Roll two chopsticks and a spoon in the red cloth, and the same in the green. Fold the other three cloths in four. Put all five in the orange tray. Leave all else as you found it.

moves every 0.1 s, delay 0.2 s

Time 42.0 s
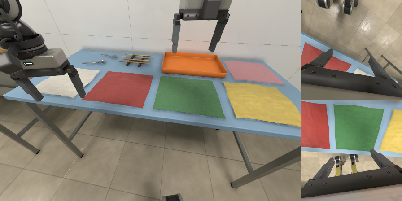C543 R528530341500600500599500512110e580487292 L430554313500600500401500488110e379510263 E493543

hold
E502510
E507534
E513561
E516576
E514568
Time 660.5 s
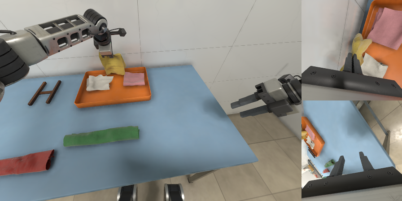C549 R572581311447582519577557472046e625528232 L443574396492584554513554417003e415528302 E500549

L502505484
L502505482
L502505482
L502506483
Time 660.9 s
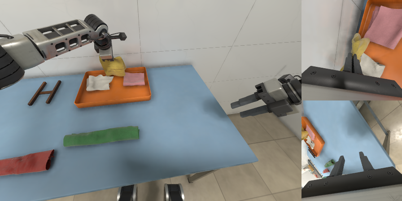C549 R572581311446582519577557472046e625528232 L444577391492584554513554417003e409529300 E500549

L503506484
L503507484
L502507485
L501508486
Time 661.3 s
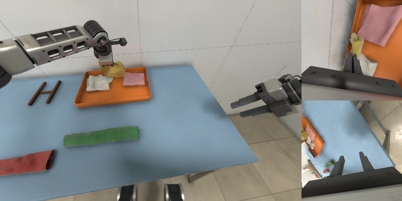C549 R572581311446582519577557472046e625528232 L445580384492584554513554417003e404530297 E500549

L502509487
L502511487
L502512488
L501513489
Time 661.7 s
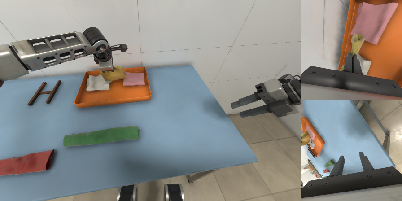C549 R572581311446582519577557472046e625528232 L446583379492584554513555417003e401531296 E500549

L502512490
L502512491
L501512492
L501511493
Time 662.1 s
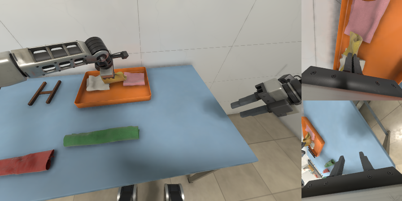C549 R572581311446582519577557472046e625528232 L447588374492584554513554417003e399534294 E500549

L501511493
L501511494
L501511494
L501508496
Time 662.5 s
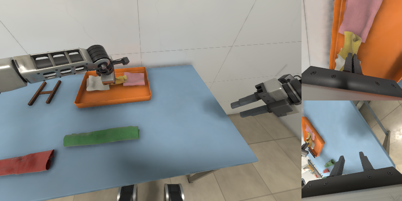C549 R572581311446582519577557472046e625528232 L447593370492584554513554417003e398536293 E500549

L500506498
L500503499
hold
hold
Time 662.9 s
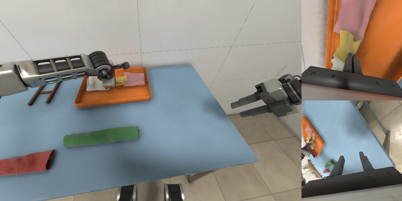C549 R572581311446582519577557472046e625528232 L447597369492584554513554417003e398538292 E500549

hold
L500501498
L501503496
L501505494501500501500
L501505494
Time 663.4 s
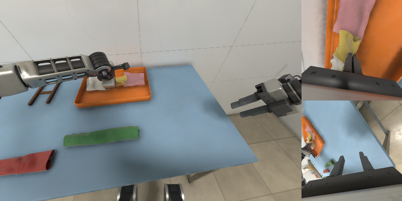C549 R572581311446582519577557472046e625528232 L447597368492584554513554417003e397538292 E500549

L500506494501500500500
L500507496
L500508498
L500507499
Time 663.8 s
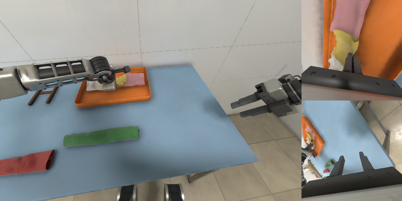C549 R572581311446582519577557472046e625528232 L448599365492583555513556418003e396539291 E500549

L500505500
L500502501
L500501503
L500500504
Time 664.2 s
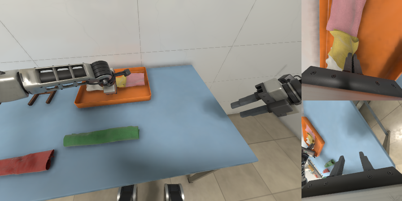C549 R572581311447582519577557472046e625528232 L448602365492583555512556418003e397540291 E500549

L500500505
L499500507
L499500509
L499500509
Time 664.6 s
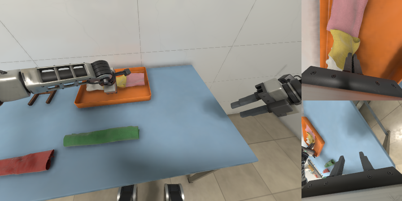C549 R572581311447582519577557472046e625528232 L448602367492583555513556418003e397540292 E500549

L499500508
L499500506
hold
hold
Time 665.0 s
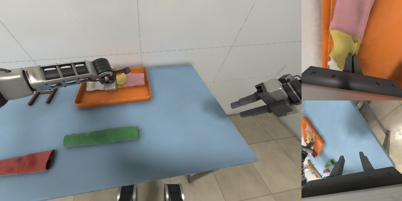C549 R572581311447582519577557472046e625528232 L447602370492583555512556418003e399540293 E500549

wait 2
L500500499
L500501497
L500501495
L501501494
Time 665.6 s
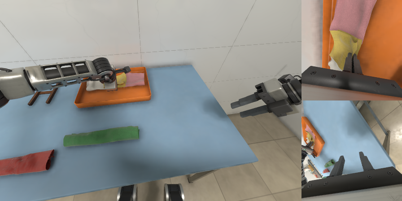C549 R572581311446582519577557472046e625528232 L447602370492583555512556418003e399540293 E500549

L501500493
L501501493
L500501495
L500501497
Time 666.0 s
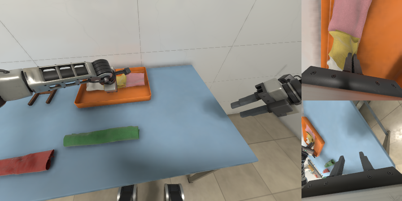C549 R572581311446582519577557472046e625528232 L447602368492583555513556418003e398541292 E500549

hold
hold
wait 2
L500500502500500500505
L500499504500500500512
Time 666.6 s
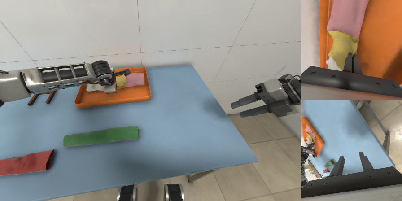C549 R572581311446582519577557472046e625528232 L447603367492583555513556418003e398541292 E500549

L500498505
L499498504500500500509
L499497503
L500497502500500500504
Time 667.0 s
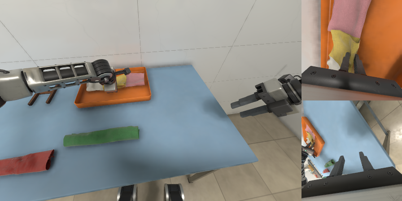C549 R572581311446582519577557472046e625528232 L447602368492583555513556418024e398541292 E500549

L500496500
L500496498
L500495495
L501495492
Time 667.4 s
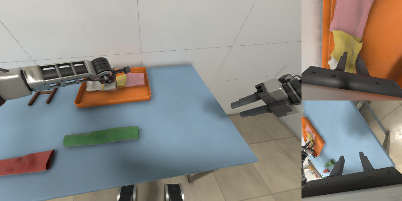C549 R572581311446582519577557472046e625528232 L447601369492583555512556418028e398540292 E500549

L502493489
L502492488500500500504
L502490488498500500500
L502489489496500500506
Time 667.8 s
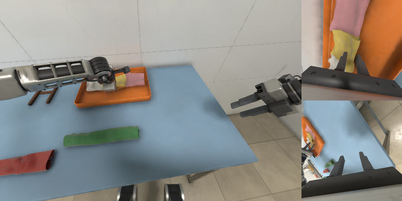C549 R572581311446582519577557472046e625528232 L448598365492583555512556418029e396539291 E500549

L502485489495500499500
L501483489494500499500
L501485491495500499500
L501488495497500499500
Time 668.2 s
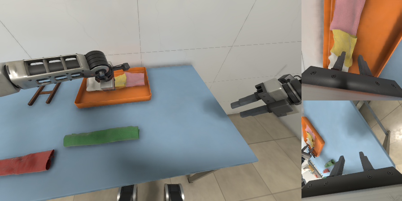C549 R572581311446582519577557472046e625528232 L448592360493586550513551415038e395536290 E500549

L501494497498500500500
L501498499499500500503
L500500500
hold
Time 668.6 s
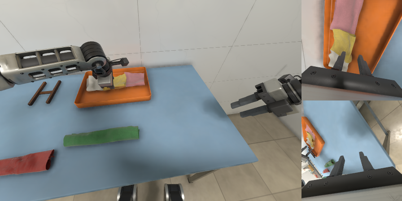C549 R572581311446582519577557472046e625528232 L449588358493588546513547413039e394534290 E500549

hold
hold
L500495493498500500500
L500489484495500500509
L500484475493500499500
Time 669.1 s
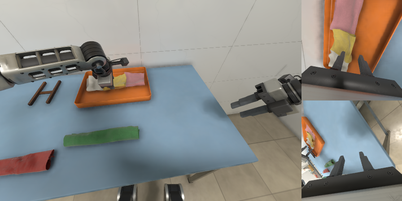C549 R572581311446582519577557472046e625528232 L449588358493589546513547412041e394534290 E500549

L500484468491500498506e489488492
L500487464490500498500
L500492461490500499507
L499498458490500499500
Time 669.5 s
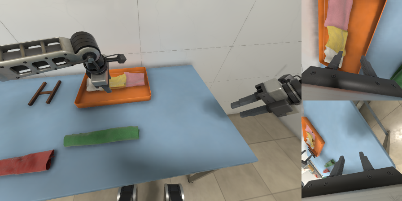C549 R572581311446582519577557472046e625528232 L449582346495593536514537408055e391530288 E500549

L498501455490500499507
L498504453489500498500
L499505454489500498506
L499506457489500499500
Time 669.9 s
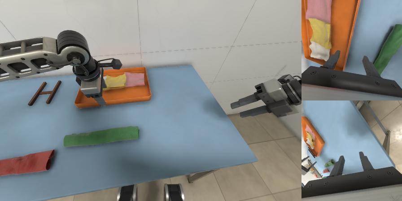C549 R572581311446582519577557472046e625528232 L448581328497597523514523404069e386529284 E500549

L499507462490500499500
L499509468493500499500
L499511472495500499500
L500514475495500499500e495503493
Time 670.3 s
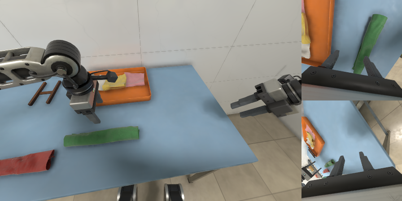C549 R572581311446582519577557472046e625528232 L448584310499600508515508401075e382530279 E500549

L500516479495500499500e497502495
L499514485496500500500e497504496
L500511490
L500506496499500500500
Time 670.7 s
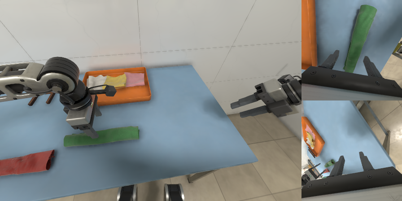C549 R572581311446582519577557472046e625528232 L447590300500600501515501401075e379532276 E500549

hold
hold
hold
L500505499
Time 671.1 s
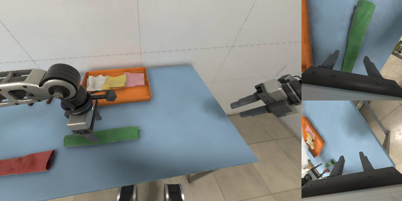C549 R572581311446582519577557472046e625528232 L447592298500600500515500401075e379533275 E500549

L501510499500500500497
L501515498
L501518498
L501517498
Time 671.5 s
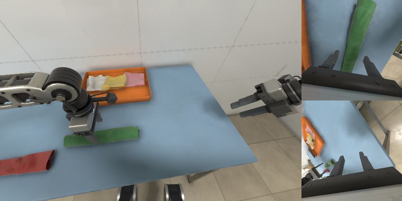C549 R572581311447582519577557472046e625528232 L448595298500600500515500401072e379534275 E500549

L501515499
L500513500
L499511500500500500496
L500509500
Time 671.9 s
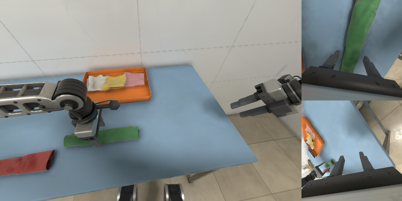C549 R572581311446582519577557472046e625528232 L448602297500600500514500401072e380537275 E500549

L500507500
L500505500
hold
L500501500
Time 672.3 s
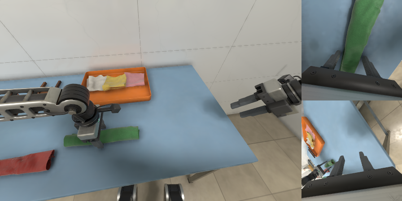C549 R572581311446582519577557472046e625528232 L448606297500600500515500401068e380539275 E500549

hold
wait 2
L500500500500500500497
L500500501
L500500502500500500497
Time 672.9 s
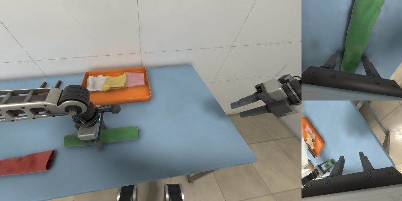C549 R572581311446582519577557472046e625528232 L448606297500600500514500401068e380540275 E500549

hold
L500500501500500500497
L500500502
L500500502500500500497
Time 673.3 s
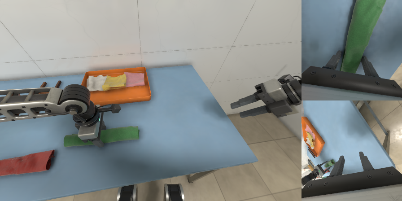C549 R572581311446582519577557472046e625528232 L448606298500600500515500401062e380540275 E500549

hold
L499500501500500500497
L499500502
L500500502500500500497
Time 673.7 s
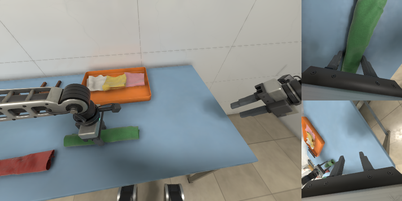C549 R572581311446582519577557472046e625528232 L448606298500600500515500401056e380540275 E500549

L500500502
L500500501500500500497
L500500501
L500500502500500500497
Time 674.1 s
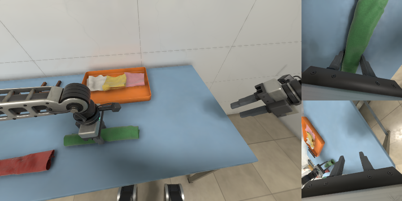C549 R572581311446582519577557472046e625528232 L447606299500600500514500401047e380539275 E500549

hold
L500500501500500500497
hold
L500500500500500500497
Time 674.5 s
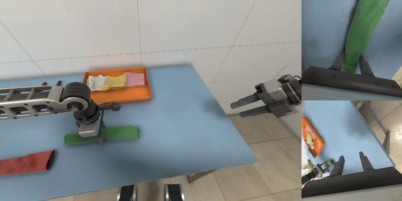C549 R572581311446582519577557472046e625528232 L447606300500600500514500401044e381539276 E500549

hold
L500500500500500500497
hold
L500500500500500500497
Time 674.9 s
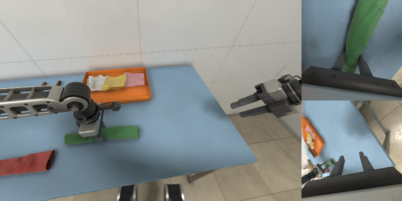C549 R572581311446582519577557472046e625528232 L448606300500600500514500401036e381539276 E500549

hold
L500500500500500500497
hold
L500500500500500500497
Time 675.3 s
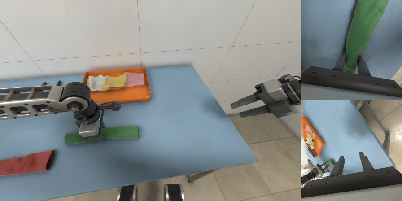C549 R572581311446582519577557472046e625528232 L448606300500600500514500401033e381539276 E500549

hold
L500500500500500500497
hold
L500500500500500500497
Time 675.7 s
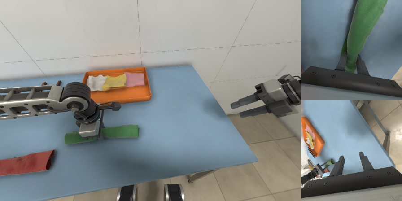C549 R572581311446582519577557472046e625528232 L448606300500600500514500401027e381539276 E500549

hold
L500500500500500500497
hold
L500500500500500500497
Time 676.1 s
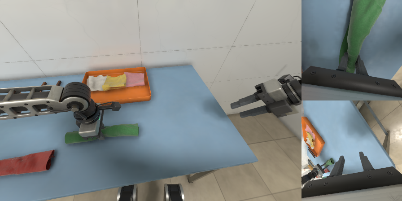C549 R572581311446582519577557472046e625528232 L448606300500600500514500401022e381539276 E500549

hold
L500500500500500500497
hold
hold
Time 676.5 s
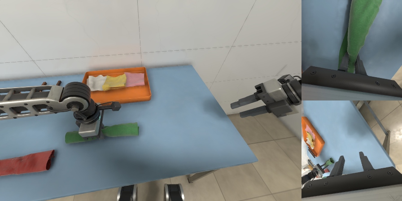C549 R572581311446582519577557472046e625528232 L448606300500600500514500401018e381539276 E500549

hold
hold
hold
hold
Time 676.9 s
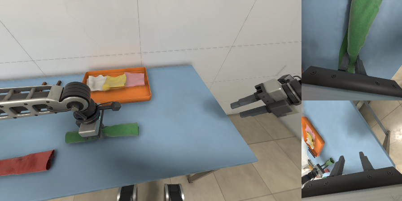C549 R572581311446582519577557472046e625528232 L448606300500600500514500401017e381539276 E500549

L500499500
L500497500
L500495500
L500492500
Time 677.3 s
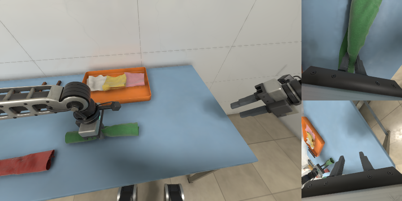C549 R572581311446582519577557472046e625528232 L448606300500600500514500401017e381539276 E500549

L500490500
L500489500
L500487501
L500485502
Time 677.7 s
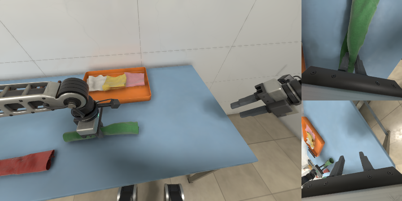C549 R572581311446582519577557472046e625528232 L448602300500600500514500401017e380538276 E500549

L500482504
L500481505
L500481506
L501482507e501488504
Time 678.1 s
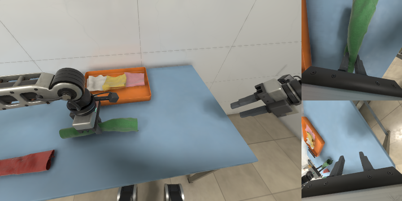C549 R572581311446582519577557472046e625528232 L448595301500600500514500401017e380536276 E500549

L500485509501500500500e502489504
L500487511e503494504
L501488514501500500500
L501489517502500500500
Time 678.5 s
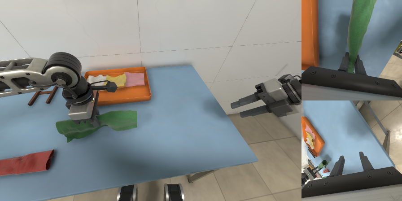C549 R572581311447582519577557472046e625528232 L447588304500600500515500401017e380531277 E500549

L501490521
L501491524502500500500
L501492527502500500500
L501493528502500501500
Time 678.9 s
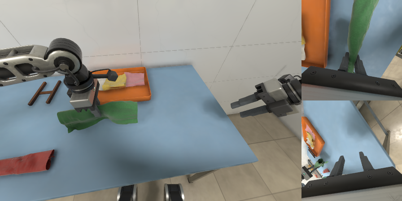C549 R572581311447582519577557472046e625528232 L448583312500600502515502401017e382530280 E500549

L501495524
L500497517501500500500
L500498509
L500499503
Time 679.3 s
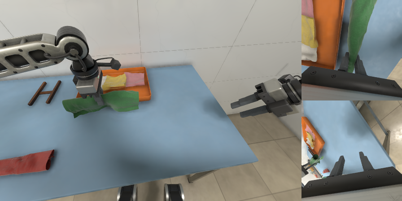C549 R572581311447582519577557472046e625528232 L448581323499600504514504401017e386529284 E500549

hold
hold
hold
hold
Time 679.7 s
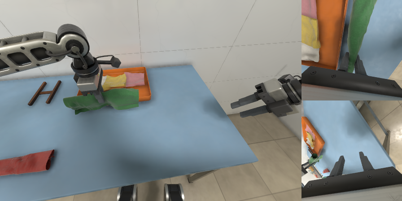C549 R572581311446582519577557472046e625528232 L448580324499600505514505401017e387529285 E500549

hold
hold
hold
hold
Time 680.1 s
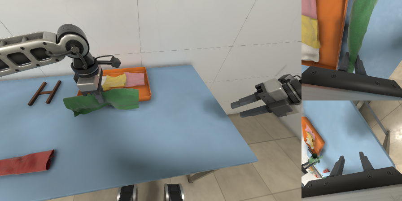C549 R572581311446582519577557472046e625528232 L448580324499600505514505401017e387529285 E500549

hold
hold
hold
hold
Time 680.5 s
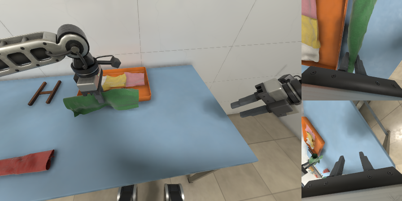C549 R572581311446582519577557472046e625528232 L448581324499600505514505401017e387529285 E500549

hold
hold
L500500508
L500500516501500500500
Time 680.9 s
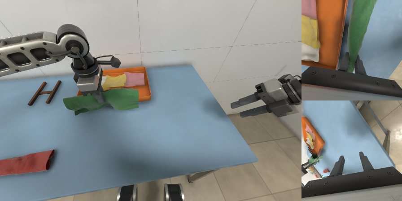C549 R572581311446582519577557472046e625528232 L448581324499600505514505401017e387529285 E500549

L501500524
L500500529501500500500
L500500531501500500500
L500499530502500500500
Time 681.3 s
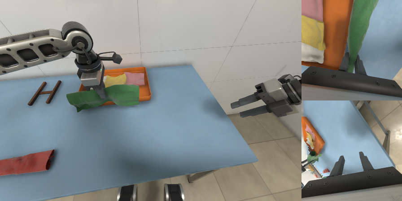C549 R572581311447582519577557472046e625528232 L448581334499600506514506401017e390529288 E500549

L500499528
L499500527
L499500526501500500500
L499500525502500501500
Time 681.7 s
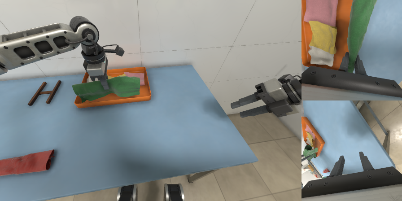C549 R572581311447582519577557472046e625528232 L448580345499600507514507401017e395529291 E500549

L499501524
L498503523
L498505523
L499507522
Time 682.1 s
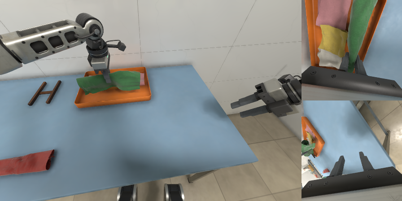C549 R572581311447582519577557472046e625528232 L448581357498600508514509401017e402529296 E500549

L499508520
L498508516
L498508511
L499508507
